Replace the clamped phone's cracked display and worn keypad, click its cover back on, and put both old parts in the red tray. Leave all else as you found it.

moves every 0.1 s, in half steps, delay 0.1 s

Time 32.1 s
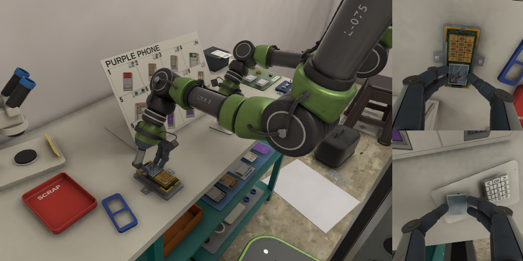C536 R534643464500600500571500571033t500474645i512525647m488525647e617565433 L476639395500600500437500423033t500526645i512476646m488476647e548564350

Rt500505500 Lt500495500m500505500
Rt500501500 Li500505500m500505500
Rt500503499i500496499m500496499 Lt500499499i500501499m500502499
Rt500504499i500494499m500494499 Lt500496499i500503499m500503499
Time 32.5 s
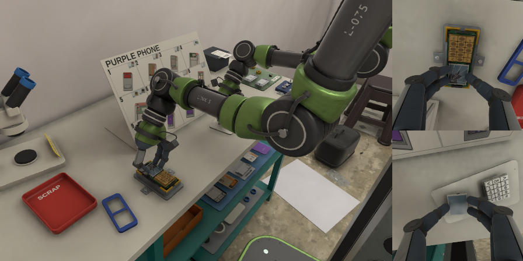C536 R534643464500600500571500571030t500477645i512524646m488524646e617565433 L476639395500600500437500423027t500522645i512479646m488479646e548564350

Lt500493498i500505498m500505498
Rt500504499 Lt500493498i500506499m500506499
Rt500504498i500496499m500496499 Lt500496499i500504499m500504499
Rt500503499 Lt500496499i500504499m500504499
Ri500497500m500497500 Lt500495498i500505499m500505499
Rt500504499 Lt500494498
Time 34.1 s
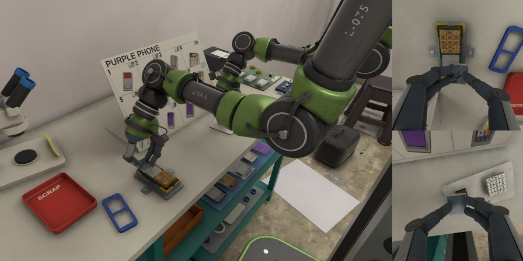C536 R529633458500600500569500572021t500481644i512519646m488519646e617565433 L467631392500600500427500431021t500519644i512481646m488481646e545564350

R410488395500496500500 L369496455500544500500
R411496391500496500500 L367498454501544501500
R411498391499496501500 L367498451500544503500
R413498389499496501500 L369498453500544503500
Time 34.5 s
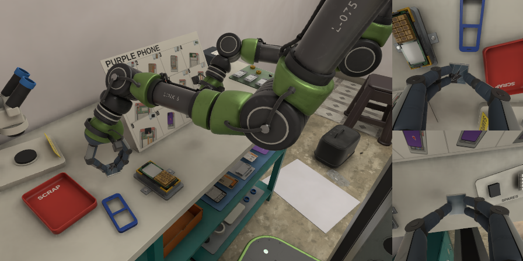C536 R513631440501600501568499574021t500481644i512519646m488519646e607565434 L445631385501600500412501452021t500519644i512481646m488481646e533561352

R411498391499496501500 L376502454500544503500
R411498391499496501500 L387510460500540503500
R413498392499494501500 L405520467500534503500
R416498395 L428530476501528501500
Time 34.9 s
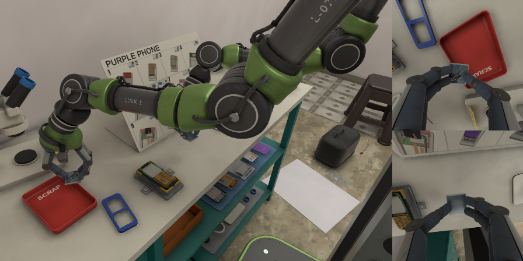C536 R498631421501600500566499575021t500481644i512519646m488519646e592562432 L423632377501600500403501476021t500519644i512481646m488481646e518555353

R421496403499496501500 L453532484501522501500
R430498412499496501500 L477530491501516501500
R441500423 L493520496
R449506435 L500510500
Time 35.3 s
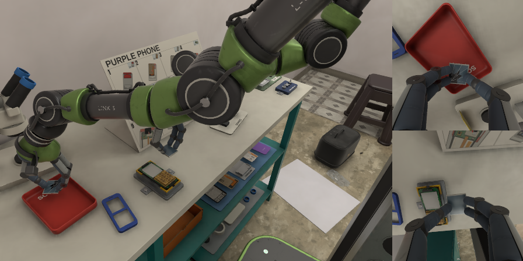C536 R484631405501600500564499577021t500481644i512519646m488519646e577555426 L415638374501600500401501489021t500519644i512481646m488481646e510550353

R461516449500498503500 L503502500499502501500
R473524467
R487528482
R496522493
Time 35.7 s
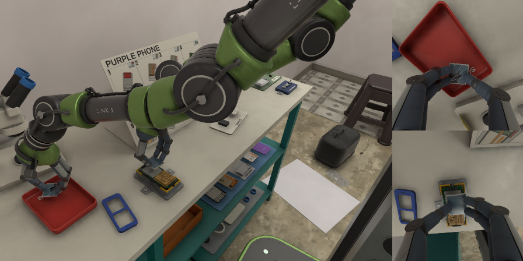C536 R477634396500600501563499578021t500481644i512519646m488519646e568550423 L415639374500600500401500490021t500519644i512481646m488481646e509550354

R500516497
hold
hold
hold
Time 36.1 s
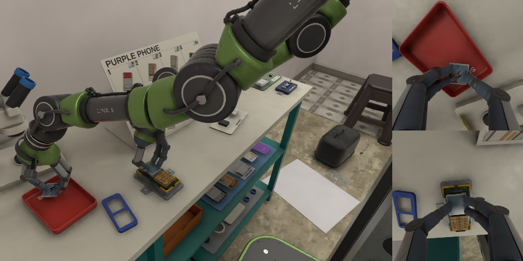C536 R476637396500600500563500578021t500481644i512519646m488519646e567549422 L415639374500600499401500490021t500519644i512481646m488481646e509550354

hold
R504498501
hold
L503496503
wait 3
R504500501 L508502503
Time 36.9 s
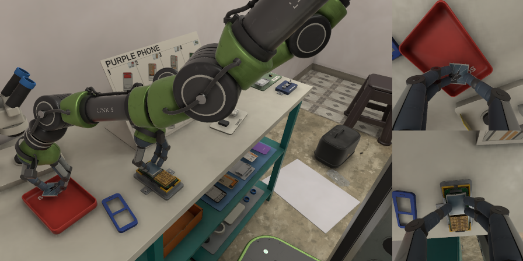C536 R476637396500600500563500578021t500481644i512519646m488519646e567549423 L415639375500600499401500490021t500519644i512481646m488481646e509550354

R504500501499502499500 L513508504
R504504501 L514520503501502501500
R503504500 L510526501
R503504500 L506526500
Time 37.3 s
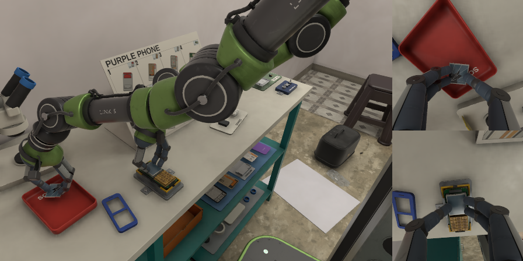C536 R476638396501600500564500577021t500481644i512519646m488519646e566549423 L416642375500600500400500491021t500519644i512481646m488481646e510550354

R503502500 L501518501500500500500
Rt500504499i500497499m500497499 Lt500495499i500504499m500504499
Rt500498500i500502500m500502500 Lt500502500i500499499m500499499
Rt500494501i500505501m500505501 Lt500506501i500495500m500495500
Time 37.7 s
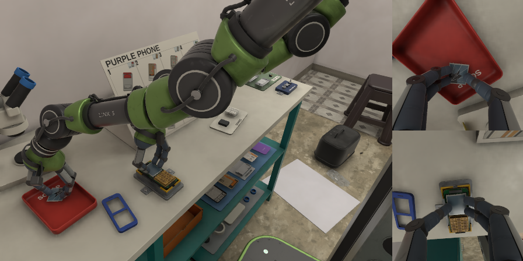C536 R476639396501600500564500577021t500481644i512519646m488519646e566548422 L416645375500600500400500491021t500519644i512481646m488481646e507549355

Rt500493501i500506501m500506501 Lt500507501i500494500m500494500
Lt500505501i500495501
Ri500502500m500502500
hold
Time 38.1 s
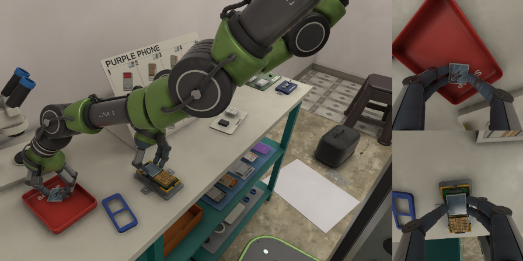C536 R476639396501600500564500577033t500474645i512525647m488525647e566548422 L416645375500600500400500491033t500526645i512475647m488475646e507549355

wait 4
R504496501
hold
hold
hold
R504488501 L503488500
R504478504t500496500i500504500m500504500 L504478499t500503500i500498500m500498500
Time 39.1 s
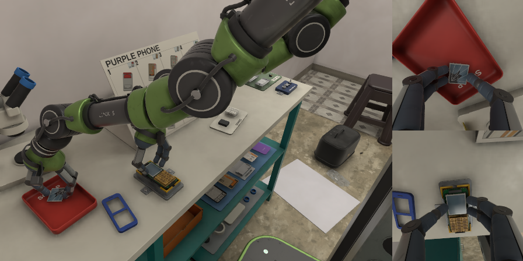C536 R476638396501600500564500577033t500474645i512525647m488525647e566549423 L416645375500600500400500491033t500526645i512475647m488475646e508549355

R511464511t500494500i500506500m500506500 L506458500500496500500
R522458526500498500500t500495500 L514440503500492500500t500502500
R542462551 L542434509500482500500
R560474575500496500500 L576438515500472500500
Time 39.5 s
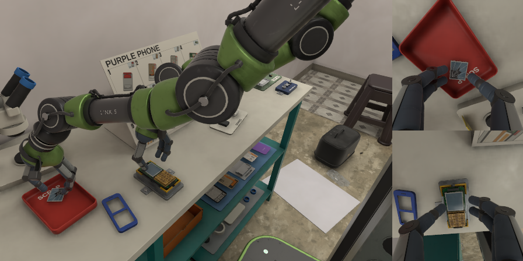C536 R478633398500600500563500577044t500469645i512530647m488530647e573553425 L417638375500600500401500488038t500528646i512474647m488473646e514553353

R576486594500494500500 L609454519500464500500
R581492602500494500500 L627470523500460500500
R584496608500494500500 L636486523500458500500
R584498608500494500500 L637496525500458500500
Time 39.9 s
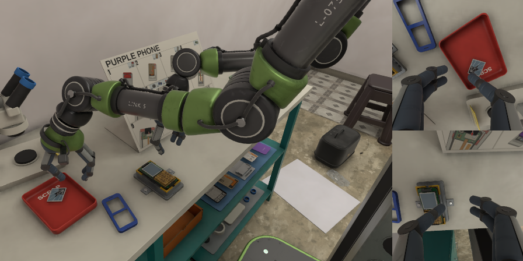C536 R490630414500600500561500579045t500468645i512530647m488530647e588560431 L435630379500600500405500468038t500528646i512473647m488473646e533561351

R584500608500494500500 L638500523499456499500
R584500608501494499500 L637500525499458499500
R583500609501494499500 L636500523500458497500
R583500609501494499500 L633500523501460499500
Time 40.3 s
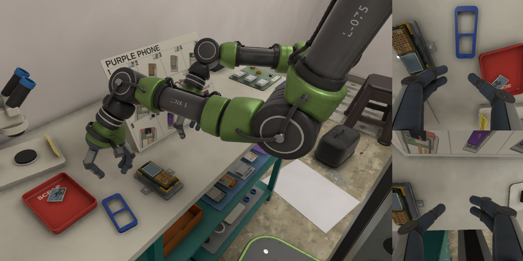C536 R505630433500600499558501581045t500468645i512530647m488530647e601564435 L458630383499600500417499445038t500528646i512473647m488473646e548564346

R584500608500494500500 L620500522501462499500
R584500608501494499500 L606500519500466500500
R584500608501494499500 L588500515499472499500
R583500607501494499500 L571502512499480499500
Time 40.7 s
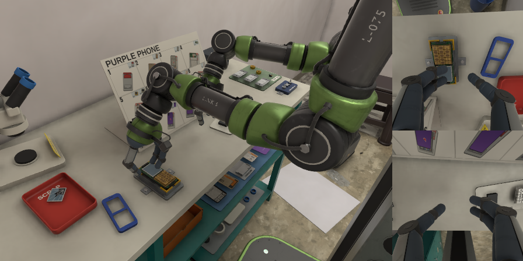C536 R519630452500600499555501583045t500468645i512530647m488530647e609565436 L478630387499600500431499428038t500528646i512473647m488473646e556565342

R581500605501494499500 L547506507500486497500
R580500601501494499500 L525510506
R572502592501494499500
R563506581501494499500 L504504501
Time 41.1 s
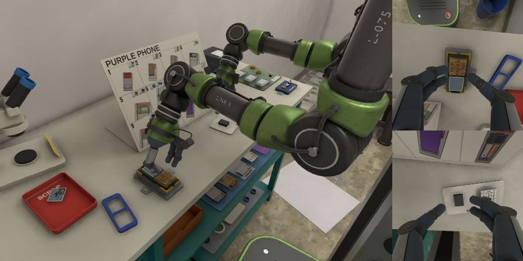C536 R531630468500600499552501585045t500468645i512530647m488530647e612565436 L486631388500600500437500423038t500528646i512473647m488473646e557565340

R549516564
R537524545 L501500499
R521526524501498499500
R510522510
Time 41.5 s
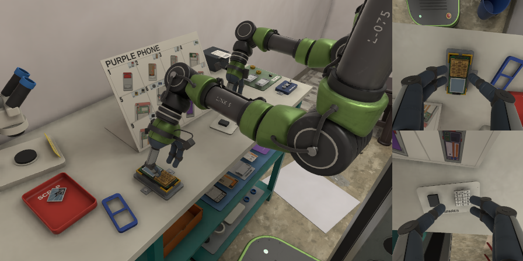C536 R541633481500600499550501587045t500468645i512530647m488530647e612565438 L486632388500600500437500422038t500528646i512473647m488473646e557565341

R503514503
hold
hold
R501500499
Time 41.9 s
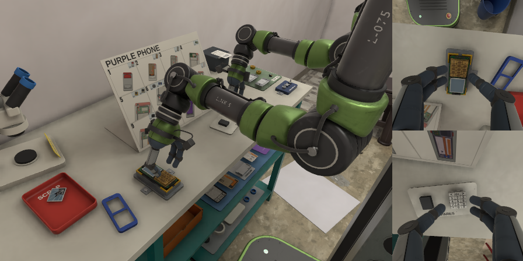C536 R542636482501600500550500587045t500468645i512530647m488530647e612565439 L486632388500600500437500422038t500528646i512473647m488473646e557565341

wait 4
R500500497 L500500497
hold
hold
hold
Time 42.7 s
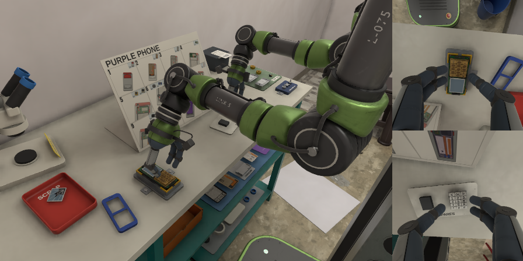C536 R541636482501600500550500587045t500468645i512530647m488530647e611565439 L486632388500600500437500422038t500528646i512473647m488473646e557565341

R503506500 L501506496
R504516499501498501500 L501516496
R504528499 L501526496
R504534499 L501532499
R503532500 L501528499
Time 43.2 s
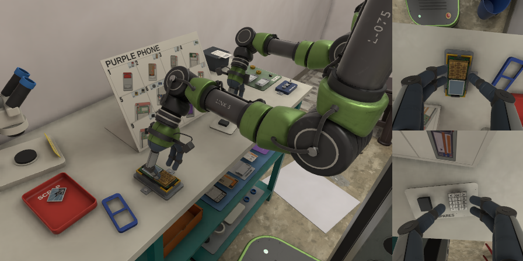C536 R542640482500600500549500587045t500468645i512530647m488530647e611565439 L486635387500600500437500422038t500528646i512473647m488473646e557565341

R500524500 L501520499
L501510499
R501504499
hold
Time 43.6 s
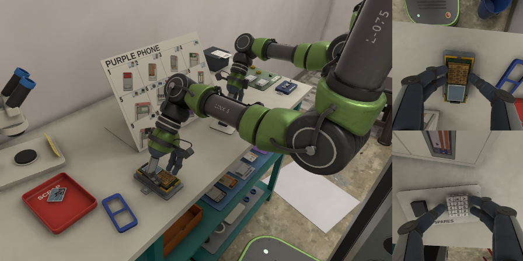C536 R542644482500600500549500587045t500468645i512530647m488530647e611565439 L486638387500600500437500422038t500528646i512473647m488473646e557565341

Rt500504500i500495500m500495500 Lt500496500i500504500m500504500
Rt500505500 Lt500495500i500505500
Rt500505500i500495500m500495500 Lt500495500i500505500m500504500
Rt500502500i500495500m500495500 Lt500500499i500501500m500505500
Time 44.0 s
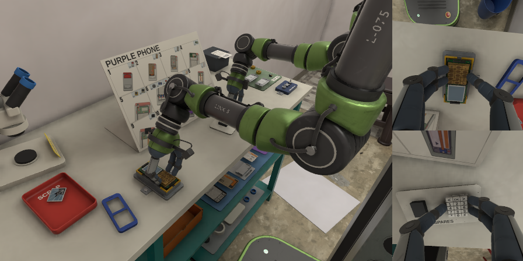C536 R542643482500600500549500587037t500472646i512526647m488526647e611565439 L486638387500600500437500422032t500525646i512476647m488476647e557565341

Rt500503499i500497499m500497499 Lt500494498i500505498m500504499
Rt500506499i500496499m500496499 Lm500503499
Rt500507499i500496499m500495499
Ri500496499 Lm500503499
Li500503500
Lt500497500
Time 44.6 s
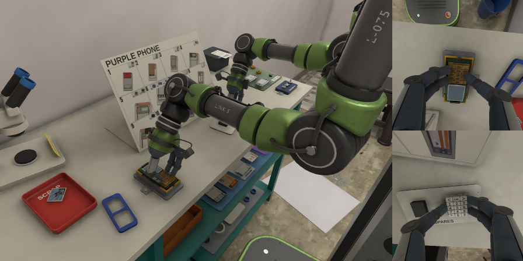C536 R542643482500600500549500587035t500473646i512525647m488525647e611565439 L486638388500600500437500422023t500520644i512480645m488479646e557565341

Lt500497500i500503500m500503500
Lt500496499i500504499
Lt500496499i500505499m500503499
R501496499 L501498499t500495498m500504499
R501488499 L501490499t500494498i500505499
R500470494 L494476494500504500500t500493498i500506499m500505499
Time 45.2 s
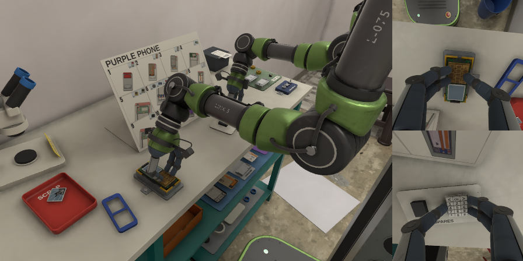C536 R542643482500600500549500587035t500474646i512525647m488525647e611565439 L486638388500600500437500422021t500519644i512481646m488480646e557565341

R497450491 L480460489500512500500i500507498
R486440472499502501500t500508498i500494499m500493499 L453458479500522500500t500492497m500507498
R469442443500504500500 L422468467500530500500t500491497i500508498
R451456413500506500500t500510497i500492498m500492498 L396482457500536503500
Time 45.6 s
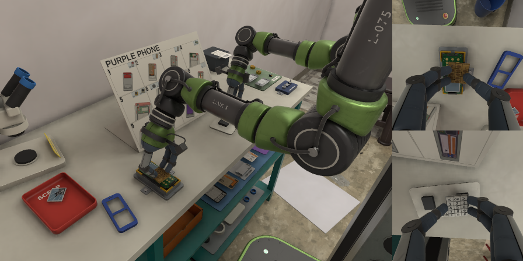C536 R540634478500600500550500587034t500474646i512525647m488525647e613565437 L479632385501600500429501430021t500519644i512481646m488481646e556565341

R437472394500506500500 L380492450500542503500t500489496i500509497m500508497
R433486384499506501500t500511497i500491498m500490497 L372496447499544501500
R431494379499506501500 L367496446499546501500t500488495i500511496m500510497
R431498379499506501500t500513496i500489497m500489497 L367498446500544503500
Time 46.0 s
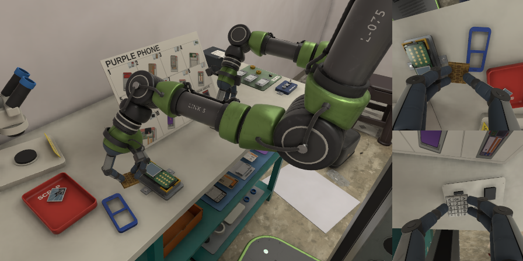C536 R528631459500600501553499585033t500474645i512525647m488525647e614565434 L457631376501600500413501450021t500519644i512481646m488481646e548565345

R431498379499506501500 L370498446500544503500
R431498379499506501500t500514495i500488497m500488496 L377502450500542503500
R430498378 L387508454500540503500
R429500379500506503500t500516495i500487496m500487496 L405518461500534503500
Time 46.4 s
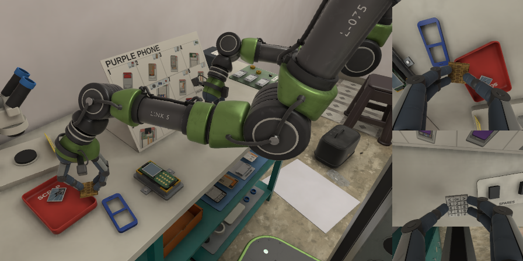C536 R516630438500600501556499583033t500475645i512525647m488524647e609565434 L436631368501600500404501474021t500519644i512481646m488481646e534562347

R431500379500506503500 L427526468500528503500
R431498379499506501500t500517495i500486496m500485496 L451530479500522503500
R431498379499506501500 L473530487501516501500
R433498384499506501500 L489522494501510501500
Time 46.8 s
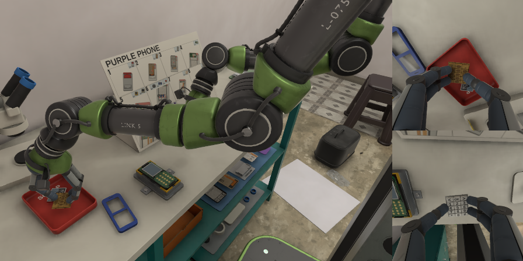C536 R503631417500600501559499581032t500475645i512524647m488524647e600563431 L425637363500600500401500488021t500519644i512481646m488481646e524559347

R437498388499506501500 L499512499
R441498395
R447500404499504501500
R452506418499504501500
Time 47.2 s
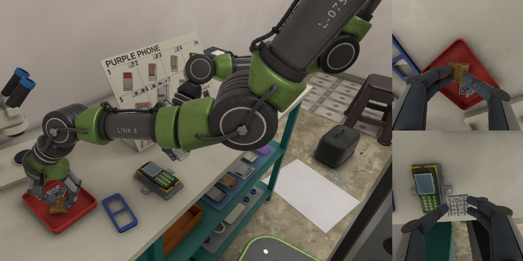C536 R492631399500600501561499579032t500475645i512524647m488524647e587560426 L424639363500600500400500490021t500519644i512481646m488481646e523558347

R461514432499504501500
R472522449
R483530466500502503500
R492530483
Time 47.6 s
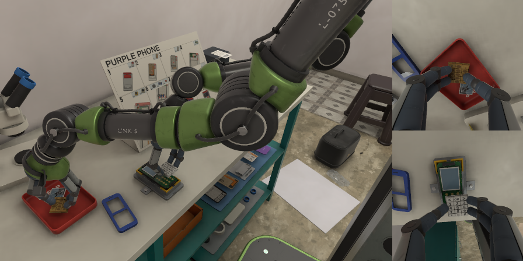C536 R486634389500600501562500578032t500475645i512524647m488524647e579556422 L424639363500600500400500490021t500519644i512481646m488481646e523558347

R499524493
R501514499
hold
R503502500
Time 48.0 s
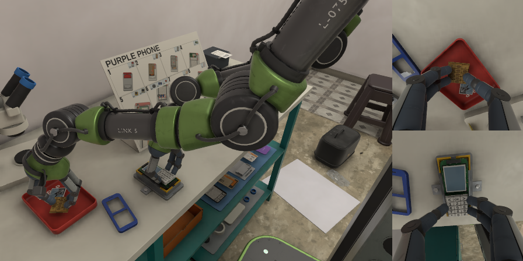C536 R486638388499600501563500578032t500475645i512524647m488524647e577555421 L424638363500600500400500490021t500519644i512481646m488481646e524558347

hold
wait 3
R503498503 L504496501
R504498504
hold
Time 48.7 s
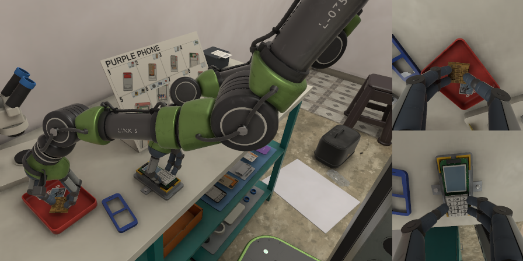C536 R486638388499600501563500578032t500475645i512524647m488524647e577555421 L424638363500600500400500490021t500519644i512481646m488481646e524558347

R504498501
hold
hold
R501502499500502497500 L503504503
R501506499501502496500 L501514504499502499500
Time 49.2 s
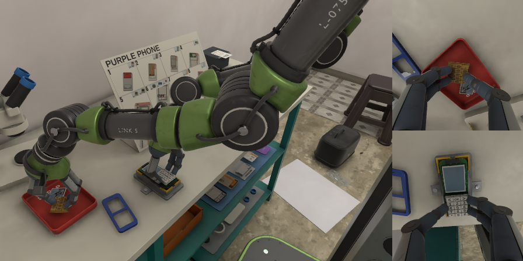C536 R486638388500600501563500578032t500475645i512524647m488524647e577555421 L425639363500600500400500490021t500519644i512481646m488481646e524558347

R501508499 L501522504
R500508500 L501528501
L501524501
R501504501t500513496i500489497m500488496 L503518500t500487495
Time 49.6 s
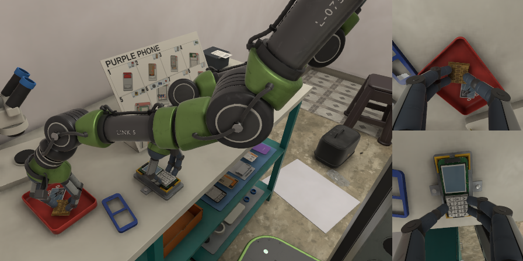C536 R486639388501600501563498577032t500475645i512525647m488524647e575554420 L425643364501600500400501491021t500519644i512481646m488481646e521557347

Rt500504499i500496499m500496499 Lt500492497i500507497m500506497
Rt500499500i500501500m500501500 Lt500502500i500499499m500498499
Rt500498500i500502500m500502500 Lt500509501i500493500m500493500
Rt500497500i500504500m500503500 Lt500510502i500492501m500492501
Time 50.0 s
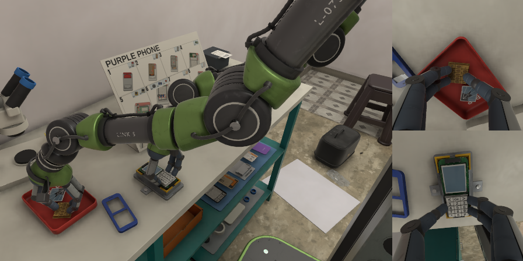C536 R486639388501600501563498577036t500473645i512526646m488526646e575554420 L425644363501600500400501491025t500521644i512479646m488479645e521557348

Rt500496500i500504500m500504500
Ri500504501m500504501 Lt500503501m500497501
Rt500499500i500504500m500505501 Li500499500
Ri500502500m500505501
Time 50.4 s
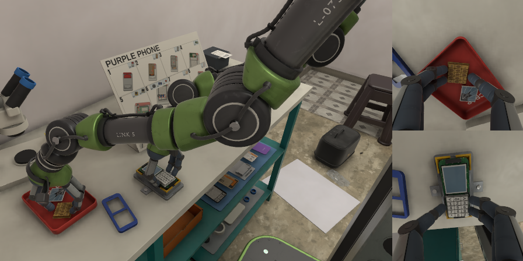C536 R485640388501600501563498577042t500469645i512530647m488528646e575554420 L424644364501600500400501491038t500528646i512473647m488473647e521557348

Rm500505501
Rm500501500
Rm500499500
hold
hold
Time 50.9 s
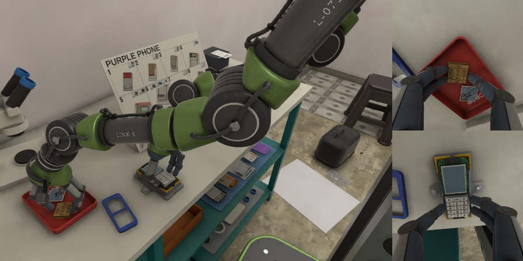C536 R486640388501600501563498577044t500469645i512531646m488531647e575554420 L424644364501600500400501491038t500528646i512473647m488472647e521557348

R503498500t500501500
Rt500499500i500496500m500495500
Ri500495500
Rm500498499
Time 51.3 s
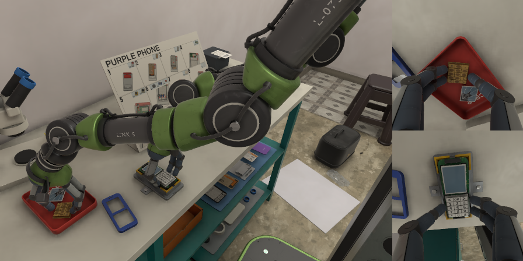C536 R486640388501600501563498577042t500469645i512528647m488529647e575554420 L424644364501600500400501491038t500528646i512473647m488472647e521557348

Rt500503500i500498500m500497499
Rt500506499i500497499m500495499
R501498501500498500500i500496499
R501500501500494500500m500494499
Ri500496499
Rt500503500
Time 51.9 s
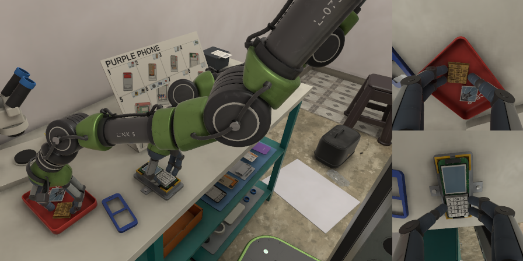C536 R486640388501600501562498579037t500473644i512527646m488526646e575553420 L425644364501600500400501491038t500528646i512473647m488472647e521557348

Rt500501500i500498500m500498500
Rt500498500i500502500m500502500
Rt500496501i500504501m500504501
R504500501t500496501m500505500
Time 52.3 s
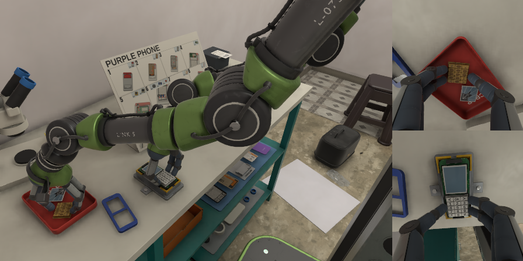C536 R485640388501600501561498579039t500471645i512528646m488527646e574553420 L424644364501600500400501491038t500528646i512473647m488472647e521557348

Rt500496501i500504500
Ri500503500m500504500
Rt500499500i500501500m500501500
hold
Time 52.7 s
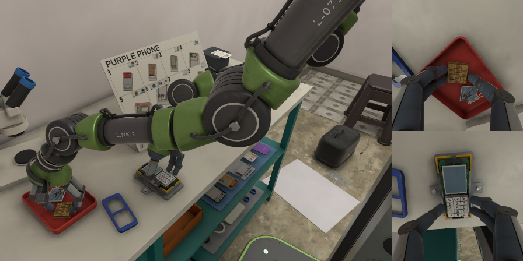C536 R486640388501600501561498579046t500468646i512531647m488531646e575554420 L424644364501600500400500491038t500528646i512473647m488472647e521557348

Ri500499500m500499500
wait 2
R501490501 L503490500
R504478501 L503480500t500504500i500496500m500497500
R507458504 L504464501501496501500t500511500i500489500m500489500
R518442510 L510450501501492501500m500490500
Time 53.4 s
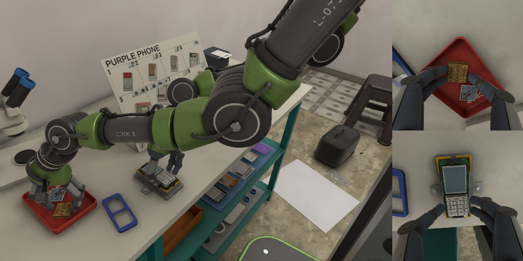C536 R486638388501600501561498579046t500468646i512531647m488531646e576555421 L424643363501600500400500491042t500530646i512471647m488471647e522558347

R545438526499502501500 L530442502500482500500
R578448544 L554442500500472500500
R604466560 L582454500500464500500
R618480569 L600466502500458500500
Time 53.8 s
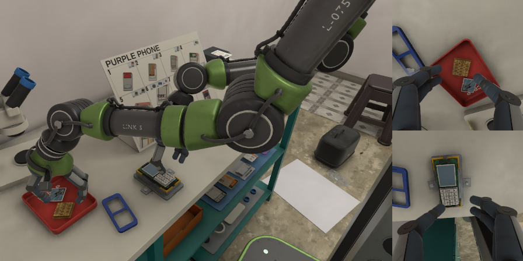C536 R494629393500600501562499579046t500468645i512531647m488531646e591561425 L430634364500600500402500479059t500539646i512463647m488463647e532561346

R623490573500502500500 L606482502499458499500
R621496571 L605492501499458499500
R610500566500502500500 L593498501499464499500
R599500557 L582502500500468500500
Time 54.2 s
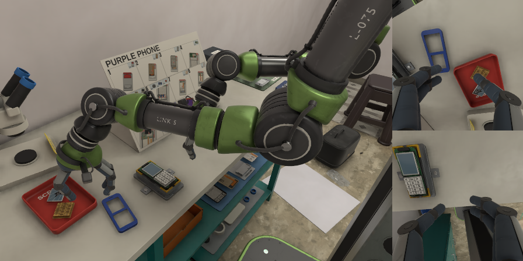C536 R514627405500600500563500578046t500468645i512531647m488531646e613565431 L447631364500600500410500456059t500539646i512462647m488462647e546564343

R580500547 L565508500500474500500
R566500539 L548516500500480500500
R548500529499502499500 L531518500499486499500
R532500519 L514516500
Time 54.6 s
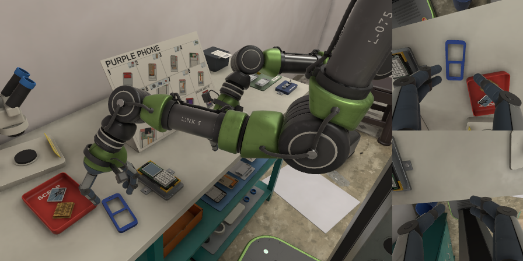C536 R528627413500600500563500578046t500468645i512531647m488531646e626565432 L458632364500600500418500443059t500539646i512462647m488462647e552565342

R518500510 L506512500
hold
hold
hold
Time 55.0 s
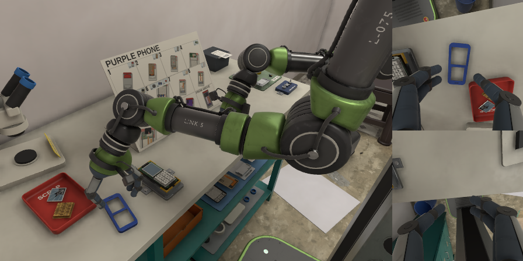C536 R531627415500600500563500577046t500468645i512531647m488531646e628565432 L459634364500600500419500441059t500539646i512462647m488462647e552565342

hold
L501506499
L501514499
L501530499
L501542499
